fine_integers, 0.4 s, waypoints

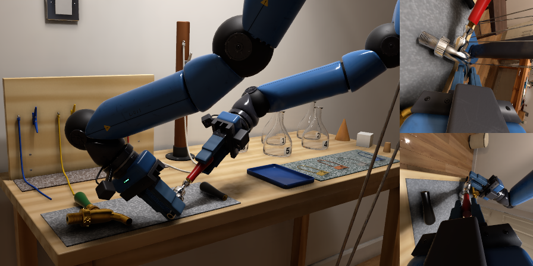R 393 249 89, -22 83 -52, -29 45 85, 23. L 327 368 31, -37 -62 -69, -76 -23 61, 16. Camera -335 782 357, 80 -57 -22, -57 -82 3
39301,24930,8911,5646,-26324,-15188,2349,32654,36799,3064,19871,-12268,150,1614

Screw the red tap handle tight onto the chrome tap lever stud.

39342,24859,9022,4255,-26204,-14843,4049,32594,36838,3074,19838,-12284,177,37
